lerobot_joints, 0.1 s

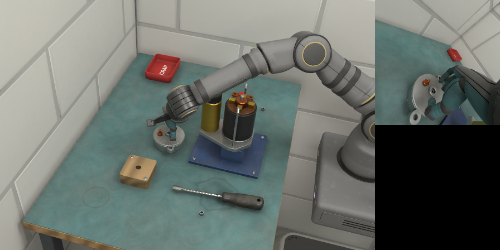R joints 3 49 33 74 -66 74 109, 592 63 41, -1 0 -100, 45 -89 0, 26, tips 13 13 91, 13 66 91, 5 37 63. Torso joints 464. Base. Camera 320 977 901, 18 -73 -66, -96 -27 4
{"j1.pos": 3.0, "j2.pos": 49.4, "j3.pos": 33.2, "j4.pos": 73.5, "j5.pos": -65.9, "j6.pos": 73.5, "j7.pos": 109.5, "grip.pos": 33, "thumb_x.pos": 13.0, "thumb_y.pos": 12.6, "thumb_z.pos": 90.8, "index_x.pos": 13.2, "index_y.pos": 66.3, "index_z.pos": 91.3, "middle_x.pos": 5.2, "middle_y.pos": 36.6, "middle_z.pos": 62.8, "t1.pos": 464.3, "forward.pos": 0.0, "left.pos": 0.0, "turn_left.pos": 0.0}

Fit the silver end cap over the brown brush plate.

{"j1.pos": 1.7, "j2.pos": 52.1, "j3.pos": 32.0, "j4.pos": 71.1, "j5.pos": -65.4, "j6.pos": 75.2, "j7.pos": 112.5, "grip.pos": 25, "thumb_x.pos": 13.9, "thumb_y.pos": 16.4, "thumb_z.pos": 90.0, "index_x.pos": 14.2, "index_y.pos": 61.3, "index_z.pos": 91.3, "middle_x.pos": 4.4, "middle_y.pos": 36.6, "middle_z.pos": 62.3, "t1.pos": 464.3, "forward.pos": -0.1, "left.pos": 0.2, "turn_left.pos": 0.0}
